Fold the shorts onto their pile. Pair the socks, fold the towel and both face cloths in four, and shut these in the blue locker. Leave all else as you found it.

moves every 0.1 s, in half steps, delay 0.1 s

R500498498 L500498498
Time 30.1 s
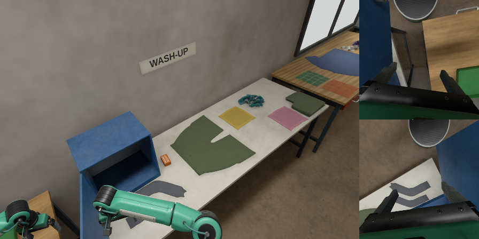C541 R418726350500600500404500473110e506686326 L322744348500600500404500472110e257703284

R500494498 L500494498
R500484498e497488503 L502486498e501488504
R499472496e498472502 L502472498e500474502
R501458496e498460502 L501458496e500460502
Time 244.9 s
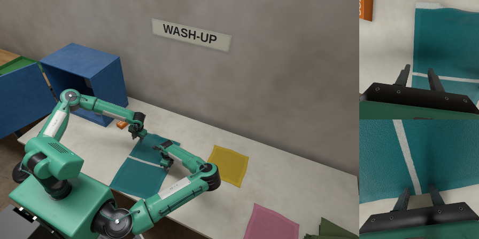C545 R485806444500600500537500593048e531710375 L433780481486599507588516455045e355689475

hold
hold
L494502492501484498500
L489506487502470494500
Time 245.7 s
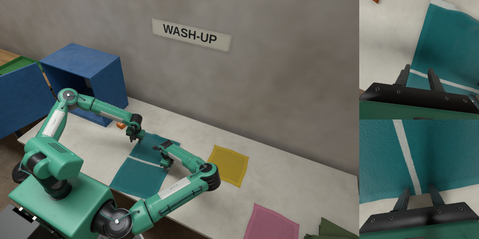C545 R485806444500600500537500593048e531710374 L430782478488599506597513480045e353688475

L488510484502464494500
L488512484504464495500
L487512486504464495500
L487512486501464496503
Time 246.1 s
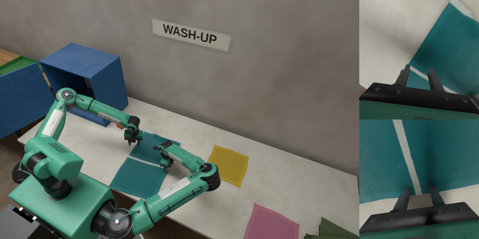C545 R485806444500600500537500593048e531710375 L428785475491599505599509507045e350688475

L489512487501464496500
L489514487502464494500
L489514487502464494500e498498499
L489514487499464496500
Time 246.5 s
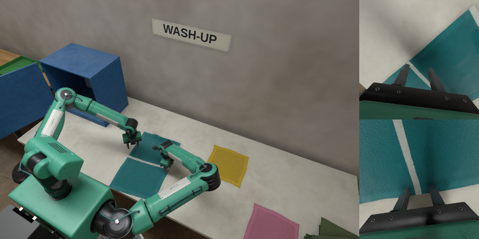C545 R485806444500600500537500593048e531710375 L426788472493600504594505533048e349688476

L491514487501464496500
L491516489501462496500
L492518490501462496500
L492518492499464496500
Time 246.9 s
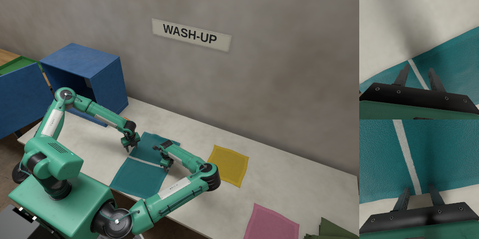C545 R485806444500600500537500593048e531710375 L424791470495600503582503557048e348687475

L492518492499464496500
L492518492499464496500
L494518492501464496500
L496518493501464496500
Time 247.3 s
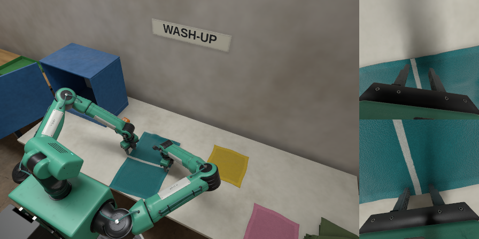C545 R485806444500600500537500593048e531710375 L423795468497600501565501576048e348688476

L496520493499464496500
L495524495499464496500
L495534496499474498500
L497540495499484498500e515522504
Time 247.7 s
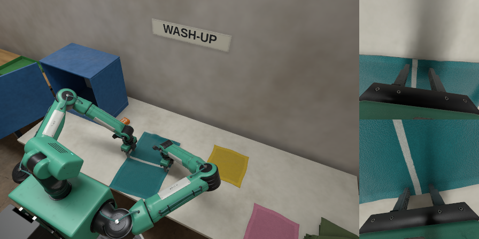C545 R485806444500600500537500593048e531710375 L422800467500600501543500590048e348689476

L497530495
hold
L499502498500500500497
L498502499500500500490
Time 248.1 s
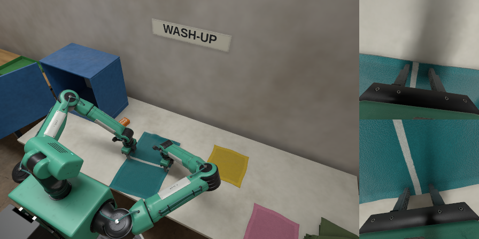C545 R485806444500600500537500593048e531710375 L422805467500600500539500592048e350692477

L498502499500500500490
L498502499500500500509
hold
hold
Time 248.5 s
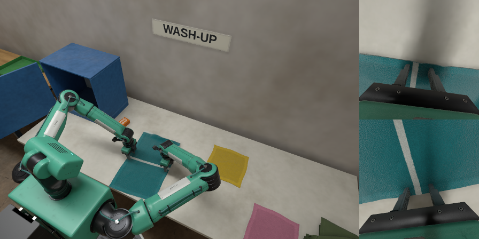C545 R485806444500600500537500593048e531710375 L422805467500600500538500592047e350692477

hold
R499502498500500500494 L498502499500502500495
hold
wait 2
R499502498500500500494 L499502498500500500494
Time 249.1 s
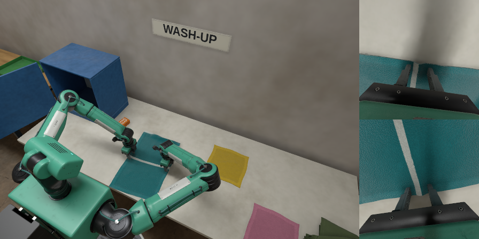C545 R485806444500600500537500593042e531710375 L422805467501600500539500592042e350692477

hold
hold
hold
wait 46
R499502498500500500494 L498502499500500500494
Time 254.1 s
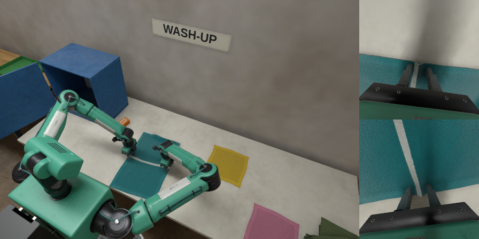C545 R485806444500600500537500593036e531710374 L422805467501600500538500592036e350692477

hold
hold
hold
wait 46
R499502498500500500494 L499502498500502500493
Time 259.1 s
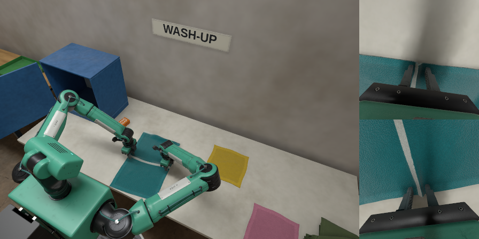C545 R485806444500600500537500593030e531710374 L422805467501600500538500592030e350692477

hold
hold
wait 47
R499502498498500499494 L498502499500500500494
hold
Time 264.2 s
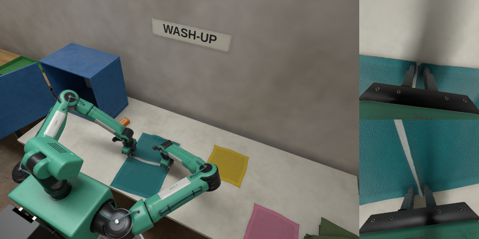C545 R485806444500600501537500593024e531710374 L422805467501600500539500592023e350692477

hold
hold
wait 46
R499502498500500500493 L498502499501500502494
hold
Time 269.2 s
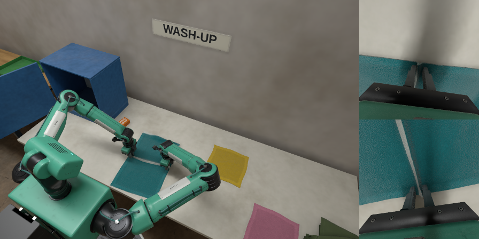C545 R485806444500600500537500593019e531710375 L422805467501600500538500592016e349692477

L498502499500502500500
hold
R499502496500500500496 L498502499500500500496
hold
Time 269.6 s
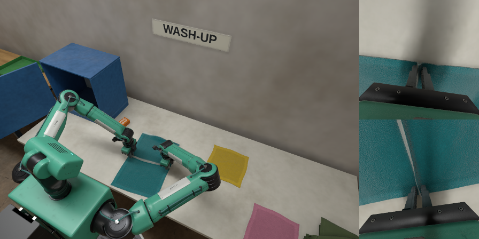C545 R485806444500600500537500593007e531710375 L422805467500600500539500592007e350692477

hold
hold
R499502498500500500495 L498502499500502500495
hold
hold
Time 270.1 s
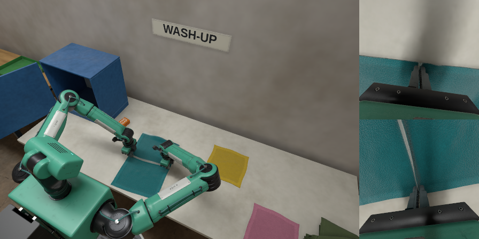C545 R485806444500600501537500593004e531710374 L422805467500600500538500592004e350692477

hold
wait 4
R497474495499502498500 L500474500500502500500
R498446493 L500448500500504500500
R498428493500504500500e501464488 L499432498500506500500
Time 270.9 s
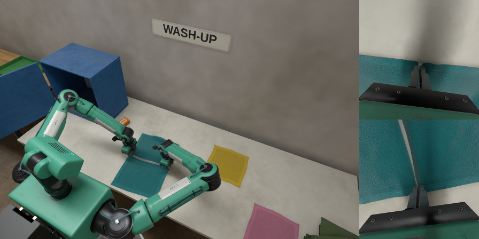C545 R485803444500600500538500593004e531710374 L422802467500600500539500592004e349691477

R496426491e502462484 L497430495
R496428491500504500500 L499430496500504500500
R496430491 L499432496500506500500
R495430488500504500500 L497434495500506500500
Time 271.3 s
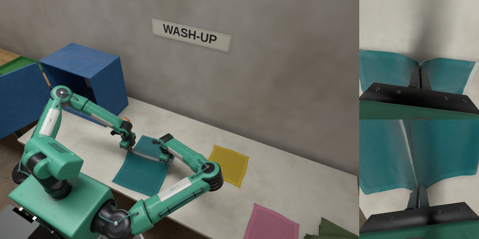C545 R485788443500600500540500592004e532702370 L422788466500600500542500591004e345683475

R495430486 L498434493500506500500
R494430484500504500500 L498434491
R494430484500504500500e498466483 L496434491500504500500
R493432481 L494434490500506500500
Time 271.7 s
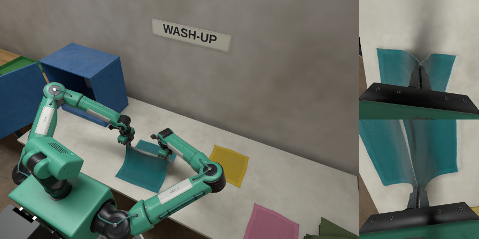C545 R484774440500600500542500591004e533696366 L422774465500600500545499589004e340677472

R491432479501504498500 L495434486500506500500
R490434476 L494434484499506502500
R490434475500504500500 L495436482500506500500e488470484
R488438468498504499500 L493438479498506499500
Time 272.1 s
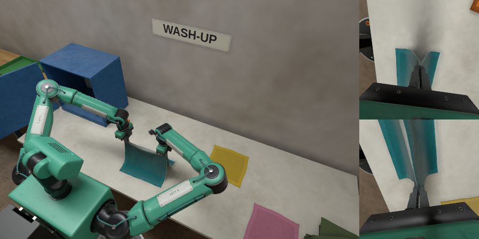C545 R482760436500600501544499590004e533689361 L421761463500600500549500587004e336671470

R487440465500504500500 L490438475
R484444460500504500500 L488440470500504500500
R481450455500504500500e500476471 L487444465500506500500
R481456449498504499500e501476467 L486450459500506500500
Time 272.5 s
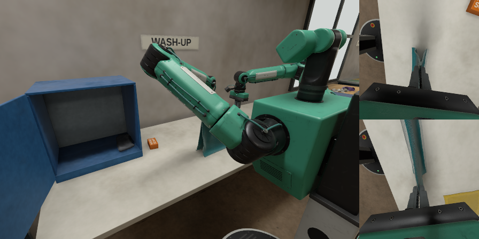C522 R593590512499600500451500587004e685526517 L536590477500600501456499590004e482506409

R534464455499504498500 L528460462498506501500
R522478470 L519474473
R508490487500502500500 L507490489
hold
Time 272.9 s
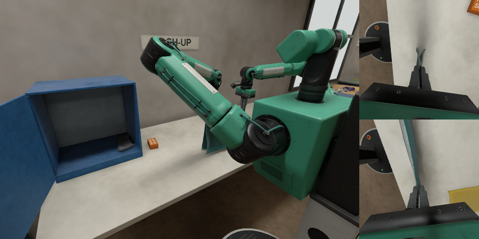C522 R599583505500600500452500588004e690522514 L541583472500600500459500591004e483502405

hold
hold
hold
hold
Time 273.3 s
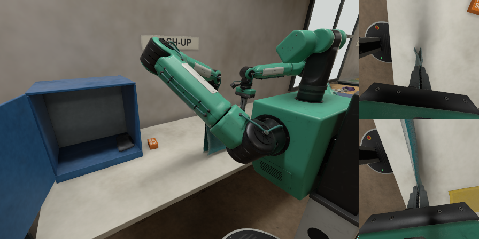C522 R599584505500600500453500588004e691522514 L541583472500600500459500591004e483502405

hold
hold
hold
hold
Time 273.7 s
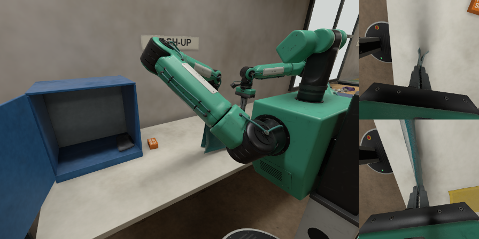C522 R599583505500600500453500588004e691522514 L541583472500600500459500591004e483502405

hold
hold
hold
hold
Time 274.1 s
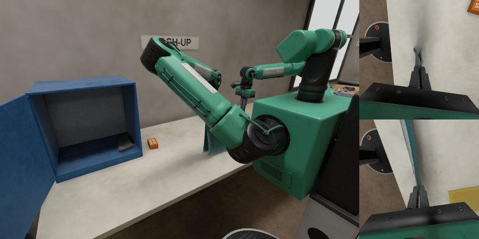C522 R599583505500600500453500588004e691522514 L541583472500600500459500591004e483502405

hold
hold
hold
hold
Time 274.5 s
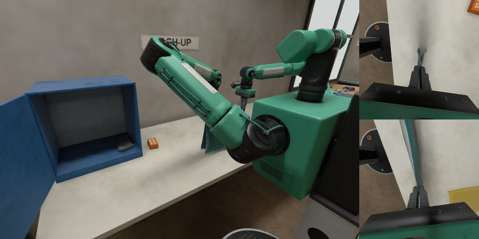C522 R599583505500600500453500588004e691522514 L541583472500600500459500591004e483502405

hold
hold
hold
hold
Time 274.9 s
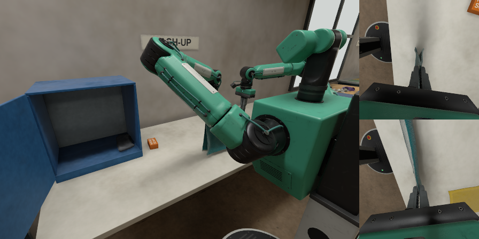C522 R599583505500600500453500588004e691522514 L541583472500600500459500591004e483502405

hold
hold
hold
hold
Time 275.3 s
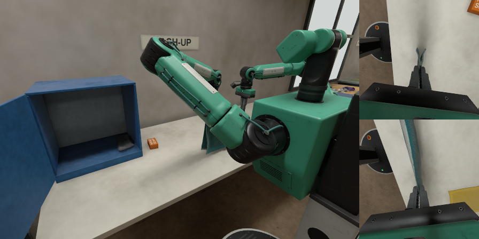C522 R599583505500600500453500588004e691522514 L541583472500600500459500591004e483502405

hold
hold
hold
hold
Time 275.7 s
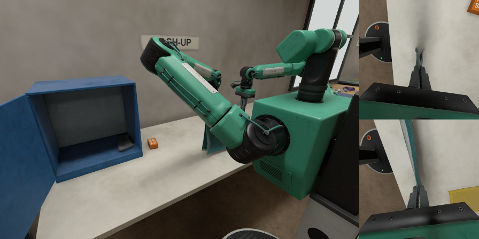C522 R599583505500600500453500588004e691522514 L541583472500600500459500591004e483502405

hold
hold
hold
hold
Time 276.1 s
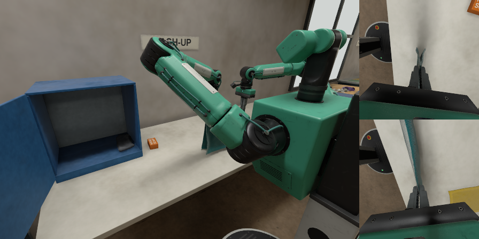C522 R599583505500600500453500588004e691522514 L541583472500600500459500591004e483502405

hold
hold
hold
hold
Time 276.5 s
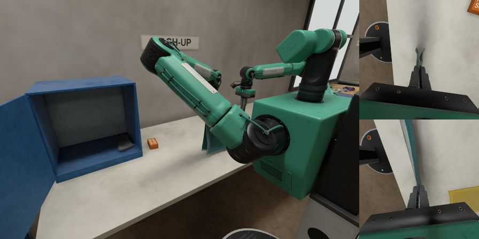C522 R599583505500600500453500588004e691522514 L541583472500600500459500591004e483502405

hold
hold
hold
hold
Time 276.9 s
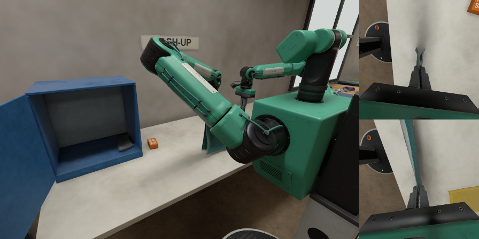C522 R599583505500600500453500588004e691522514 L541583472500600500459500591004e483502405

hold
hold
R490510516 L490510516
R479522532497502499500 L481520531497502499500
R472530545495502497500 L474530542497500497500
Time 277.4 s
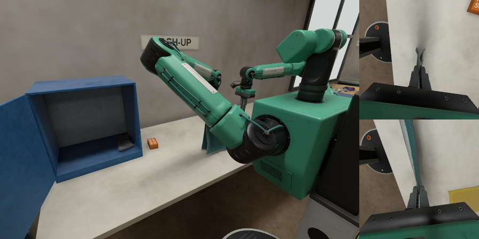C522 R598584506500600500453500588004e690522514 L540584473500600500459500591004e483502406

R472530545497500497500 L474532542497500497500
R475530540497500499500 L475530540497500499500
R478530535497500499500e466512513 L478530536497500499500
R478532536497500497500e466512513 L479532538497500499500
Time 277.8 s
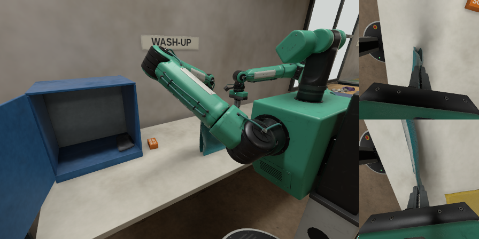C522 R592591516502600497453504588004e684526518 L535591482502600497459503591004e482508412

R477532539497500497500e464516514 L477534539497500499500
R477534539496500499500e464522514 L477534539497500499500
R476534537496500499500 L478534536497500499500
R478534535497500499500 L480534536497500499500
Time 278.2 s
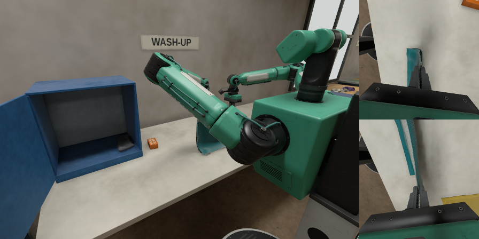C522 R588598524504600493452508588004e677529520 L530598491503600495458506591004e482514418

R478536536497500497500 L478536535497500497500
R478536536497500497500 L478536535497500497500
R478538535495500497500 L478536536497500499500
R478536535 L480536536497500499500
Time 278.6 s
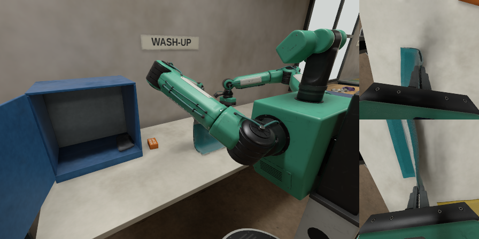C522 R583606532506599491452511587004e670534522 L525606499505600492458509590004e483521424

R479536534497500499500 L479538534497500499500
R479538534495500497500 L479538534497500499500
R478538535495500497500 L479538534497500499500
R478538535497500497500 L479538534497500497500
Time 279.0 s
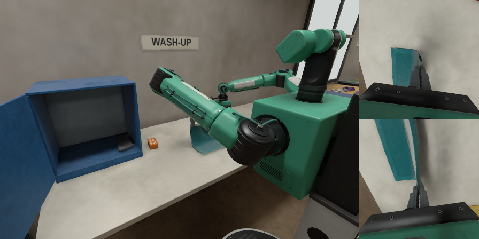C522 R579614540507599488452514587004e663540524 L521614506505599490458511590004e485528430

R479538534497500499500 L479538534497500497500
R481538531496500499500e451526503 L479538534497500499500
R481540531495500497500e450532501 L481538533497500499500
R479540532497498497500e448538500 L481540531496500499500
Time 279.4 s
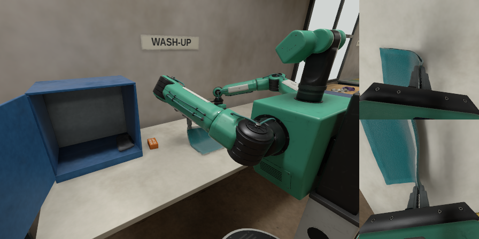C522 R574623547508598484452518586004e655545525 L516622514507599488458514590004e487537436

R479542532497498497500e449542498 L481540531
R479540532497500499500e444538497 L481540531497498499500
R481540531496500499500 L481538533497498497500
R481540531496500499500 L481540531
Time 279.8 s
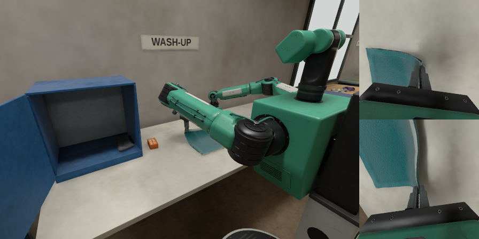C522 R570632555511598482452521585004e645552525 L512631521508599485458517589004e492546442

R481542531497500497500 L483542531497500499500
R481542531497500497500 L483542531497500499500
R482540529497498497500 L484538528497500499500
R488524516 L490524516
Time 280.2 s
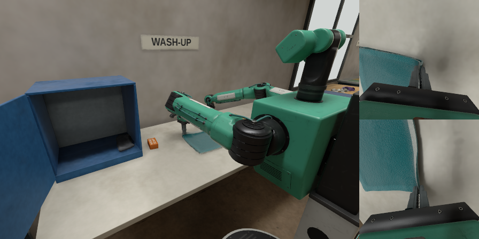C522 R566641562512597479452525584004e634561523 L508640528510598483457520588004e499557449

R497508503500500500500
L501496496500500500500
hold
hold
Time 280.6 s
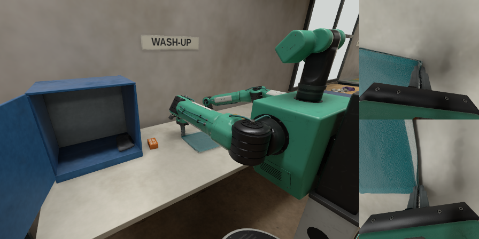C522 R565644564512597478452525584004e629565521 L507643531510598483457520588004e503561451

hold
hold
R503496495499500498500
L502498493
